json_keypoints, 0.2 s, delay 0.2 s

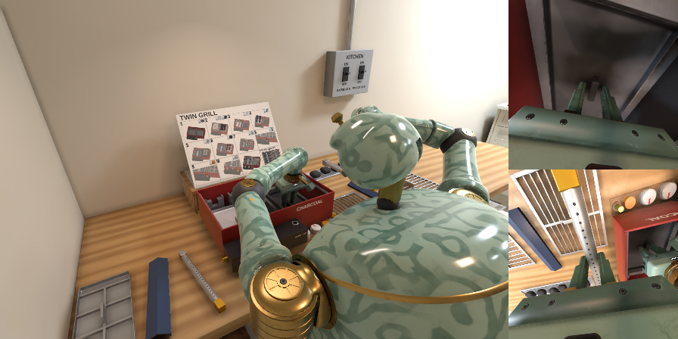R 485 -272 181, 21 0 -98, 0 100 0, 19. L 601 -94 45, 18 -1 -98, -1 100 -1, 28. Base. Camera -125 395 606, 82 -39 -43, -45 -89 -4
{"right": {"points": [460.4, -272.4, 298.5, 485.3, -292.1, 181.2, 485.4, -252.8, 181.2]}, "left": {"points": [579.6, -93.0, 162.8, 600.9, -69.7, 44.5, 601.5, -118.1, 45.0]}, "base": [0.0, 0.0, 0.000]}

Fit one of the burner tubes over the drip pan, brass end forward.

{"right": {"points": [460.1, -272.4, 299.2, 485.1, -282.4, 181.8, 485.2, -262.4, 181.8]}, "left": {"points": [579.6, -92.5, 228.8, 600.9, -69.2, 110.5, 601.5, -117.6, 111.0]}}
